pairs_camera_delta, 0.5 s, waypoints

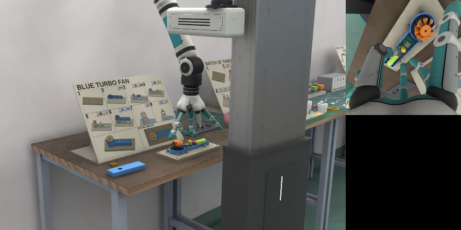R 67 67 1609, -1 97 24, -51 -21 84, 33, tips 0 -25 146, 106 -35 135, 14 19 146, -14 20 146, -111 -36 131. Base. Camera 518, 1 -97 -24

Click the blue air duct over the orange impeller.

position x=+44 y=-39 z=+106 rotation rx=-0.5 ry=+0.2 rz=+0.0 grip=+41 thumb thumb_x=+0 thumb_y=-21 thumb_z=+0 index index_x=+4 index_y=-1 index_z=-4 middle middle_x=+13 middle_y=+18 middle_z=+0 ring ring_x=-13 ring_y=+18 ring_z=+0 little little_x=-1 little_y=+0 little_z=-1 | base forward=+0 left=+0 turn_left=+0.0
